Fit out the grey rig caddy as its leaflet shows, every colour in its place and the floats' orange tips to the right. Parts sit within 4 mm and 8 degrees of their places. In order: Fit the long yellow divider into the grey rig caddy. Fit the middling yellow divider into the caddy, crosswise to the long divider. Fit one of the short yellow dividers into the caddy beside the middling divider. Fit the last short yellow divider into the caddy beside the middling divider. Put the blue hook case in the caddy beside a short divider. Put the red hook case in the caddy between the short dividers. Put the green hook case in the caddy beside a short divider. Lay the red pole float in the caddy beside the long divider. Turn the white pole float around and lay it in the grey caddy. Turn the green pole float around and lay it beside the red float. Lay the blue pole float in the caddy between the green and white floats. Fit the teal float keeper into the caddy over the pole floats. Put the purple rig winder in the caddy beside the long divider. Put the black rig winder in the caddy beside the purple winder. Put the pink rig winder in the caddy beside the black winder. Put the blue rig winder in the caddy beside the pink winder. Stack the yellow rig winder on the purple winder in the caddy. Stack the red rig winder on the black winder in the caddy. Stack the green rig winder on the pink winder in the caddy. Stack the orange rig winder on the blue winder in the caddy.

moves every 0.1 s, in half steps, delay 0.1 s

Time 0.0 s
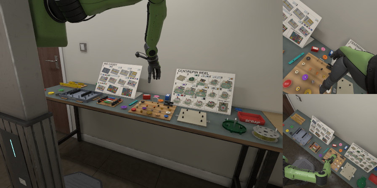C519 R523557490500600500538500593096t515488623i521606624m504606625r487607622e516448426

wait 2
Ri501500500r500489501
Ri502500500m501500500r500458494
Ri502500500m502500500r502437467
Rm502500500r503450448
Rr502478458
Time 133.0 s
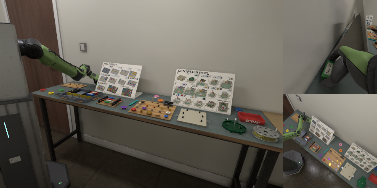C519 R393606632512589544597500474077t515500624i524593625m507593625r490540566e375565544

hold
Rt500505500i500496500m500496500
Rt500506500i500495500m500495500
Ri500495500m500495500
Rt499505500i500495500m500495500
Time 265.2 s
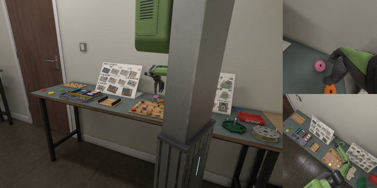C519 R541599557500600499558501582059t515510625i524583626m506584625r490540566e573536479

R491518533504476501500
R493512517502486501500
R496504505
R500500500
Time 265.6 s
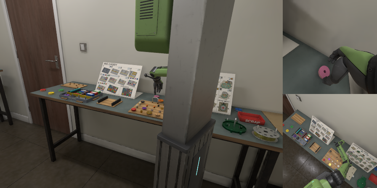C519 R539602563500600500545500589059t515510625i524583626m506584625r490540566e570536481

hold
hold
hold
R500512500500494500500
R502526501500490500500
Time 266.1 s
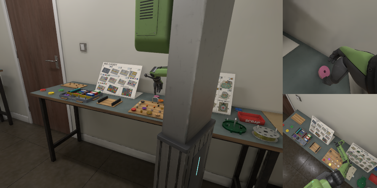C519 R539602563500600500545500589059t515510625i524583626m506584625r490540566e570536481

R502530499500488500500
R500524500500490500500
R500520500500492500500
R498518499500492500500
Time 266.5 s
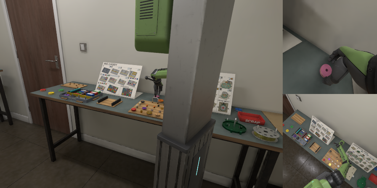C519 R539608563500600500538500592059t515510625i524583626m506584625r490540566e570537480

R500516500500492500500
R500514500
hold
hold
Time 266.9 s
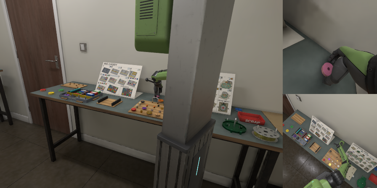C519 R539611563500600500533500594059t515510625i524583626m506584625r490540566e568538480

hold
Rt500504500i500495500m500495500
R501500498500498500500
Rt500504500m500495500
R500500500t500504500i500495500m500495500
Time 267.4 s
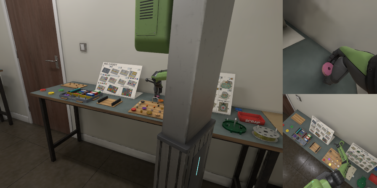C519 R539611563500600500533500594052t515512625i524580626m506580626r490540566e568538480

Rt500504500i500494500m500495500
Rt500504500i500494500m500495500
Rt500504500i500494500m500495500
Rt500499500i499499500m500498500
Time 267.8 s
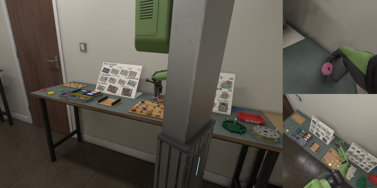C519 R539611563500600500533500594043t515516625i524574626m506575626r490540566e569538480

Rt501507499i499496499m500497499
Rt501515497i499494498m500495498r500500497
Rt501520496i499491498m500493497
Rr500500497
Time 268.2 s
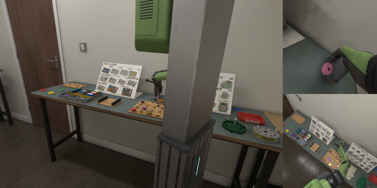C519 R539611563500600500533500594041t515516625i524573625m506573625r490541565e569538480

R501492498500504500500i499490498m500491497r500500497
R501476498500510500500m500491498
R496456484501504496500r500500497
R489440459501488490500
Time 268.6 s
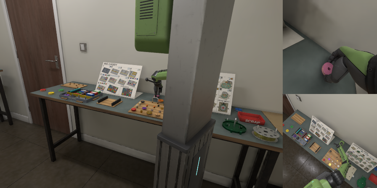C519 R539609562500600500536500593040t515518624i524573625m506573625r490541561e569537480

R475440437498472485500r500501497
R453450430495466488500
R433462435492464491500
R420472444491462495500r500501498
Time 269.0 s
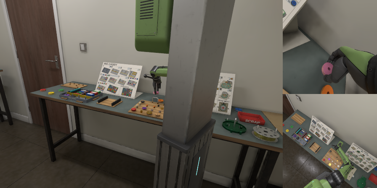C519 R535598552508600500522498598040t515518624i524573625m506573625r490541558e577537475

R412480452492462498500
R406484458494462500500
R399486467495462503500
R395488476497462503500
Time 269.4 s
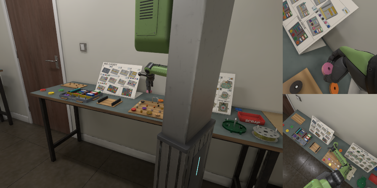C519 R518593542511599498495503600040t515518624i524573625m506573625r490542556e572541471

R392492486499464504500
R390496493498466506500
R389500502500470506500
R391504510502472509500
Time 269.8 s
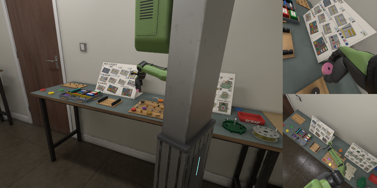C519 R497591539509600498470504595040t515518624i524573625m506573625r490542556e557546468

R396510516502476509500
R398518523502480509500
R414526525500486506500
R437530524500492506500
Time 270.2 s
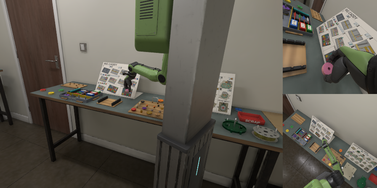C519 R475593542504600500454501589040t515518624i524573625m506573625r490542556e539546470

R464522517
R485510508
hold
R502500499
